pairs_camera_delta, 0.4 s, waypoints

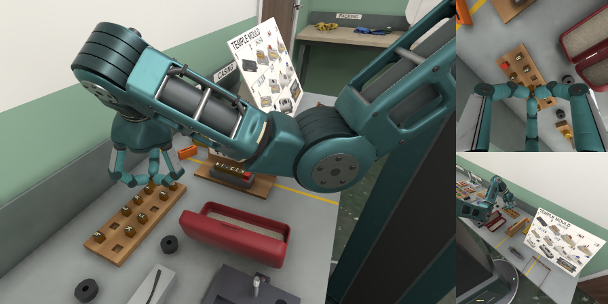R -139 52 457, -6 80 59, 7 59 -80, 11, tips 0 -14 136, 12 7 135, -12 7 136. Base. Camera 395, 0 -81 -59

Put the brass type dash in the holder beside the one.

position x=+61 y=-74 z=+5 rotation rx=+2.7 ry=-3.6 rz=+4.9 grip=-11 thumb thumb_x=+0 thumb_y=+8 thumb_z=-6 index index_x=-9 index_y=-5 index_z=-7 middle middle_x=+10 middle_y=-6 middle_z=-8 | base forward=+0 left=+0 turn_left=+0.0
